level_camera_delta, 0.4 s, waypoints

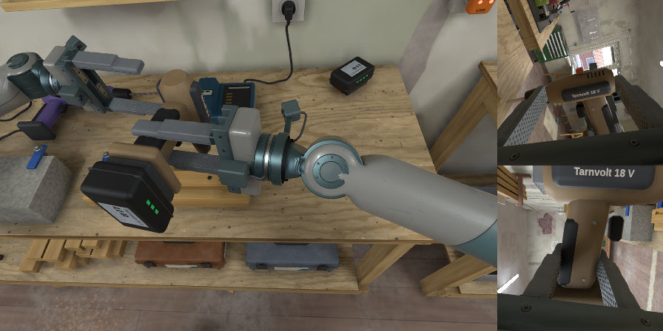R -173 327 268, -97 5 24, 2 99 -11, 46. L -210 348 406, 97 0 -25, -3 -99 -10, 100. Camera 635, -7 83 56, 100 8 0

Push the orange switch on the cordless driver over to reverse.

R496532495501500505490 L500500500500500500500
